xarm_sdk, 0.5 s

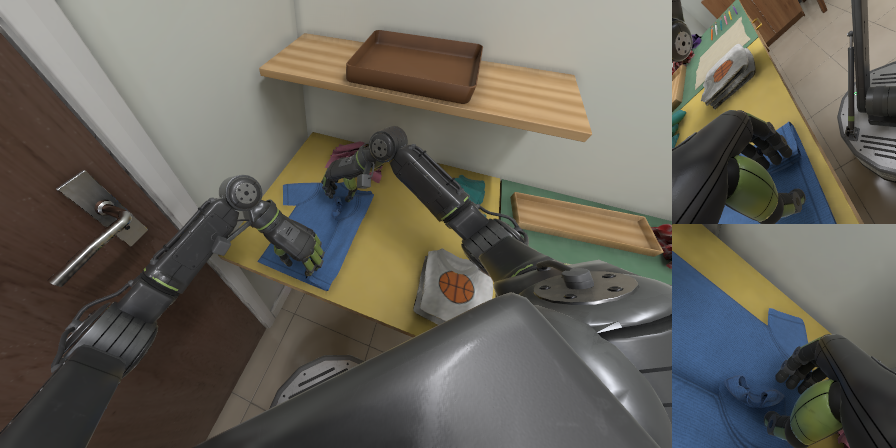R 532 -231 50, 1 0 -100, 71 70 0, 34, tips 15 23 124, 21 71 126, 4 72 126, -12 72 122, -28 74 109. L 374 -56 39, -1 0 -100, 71 70 -1, 36, tips 15 -21 124, 21 -72 125, 4 -72 125, -13 -73 121, -27 -75 110. Base. Head -23 54. Camera 90 -31 587, 54 -23 -81, -39 -92 0
right.set_servo_cartesian([532.2, -230.6, 50.4, 179.8, 0.5, 134.6])
right.set_gripper_position(297)
right.move_thumb(14.8, 22.8, 124.1)
right.move_index(20.8, 71.1, 125.5)
right.move_middle(4.0, 71.7, 125.8)
right.move_ring(-12.4, 71.6, 121.7)
right.move_little(-27.5, 74.4, 109.1)
left.set_servo_cartesian([374.1, -55.9, 39.5, -179.7, -0.4, 134.5])
left.set_gripper_position(322)
left.move_thumb(15.2, -20.8, 124.4)
left.move_index(20.9, -72.3, 125.5)
left.move_middle(4.1, -72.1, 125.1)
left.move_ring(-12.8, -72.7, 121.4)
left.move_little(-27.5, -74.7, 109.6)
base.move(0.0, 0.0, 0.0)
head.move(-23.1, 54.1)

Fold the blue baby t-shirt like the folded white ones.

right.set_servo_cartesian([532.7, -230.3, 34.6, 179.9, 0.4, 134.7])
right.set_gripper_position(296)
right.move_thumb(14.9, 22.5, 124.2)
right.move_index(20.8, 70.8, 124.8)
right.move_middle(4.0, 71.6, 125.8)
right.move_ring(-12.4, 71.6, 121.8)
right.move_little(-27.4, 74.3, 109.1)
left.set_servo_cartesian([374.4, -55.6, 39.3, -179.7, -0.4, 134.5])
left.set_gripper_position(321)
left.move_thumb(15.2, -20.7, 124.5)
left.move_index(20.7, -72.8, 125.2)
left.move_middle(4.0, -72.0, 125.0)
left.move_ring(-12.9, -72.7, 121.3)
left.move_little(-27.8, -74.3, 109.5)
base.move(0.0, 0.1, 0.0)
